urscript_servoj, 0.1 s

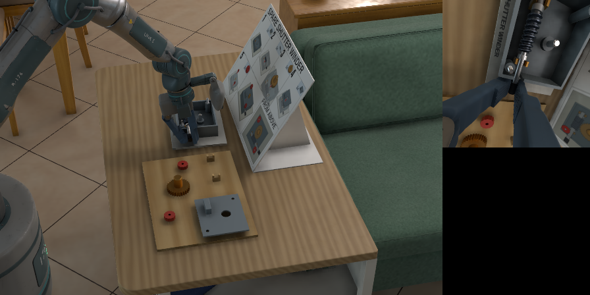R joints -34 46 95 -12 32 134, 559 331 30, 17 -1 -99, 99 -1 17, 12. Torso joints 244. Base. Camera 442 -1268 1239, 10 78 -61, 99 -13 -2
servoj([-0.6005, 0.8045, 1.6532, -0.2008, 0.5576, 2.3467])
rq_move(220)
set_torso([0.244])
set_base([0.000, 0.000, 0.0000])

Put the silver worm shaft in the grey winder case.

servoj([-0.6000, 0.8058, 1.6525, -0.2000, 0.5579, 2.3460])
rq_move(177)
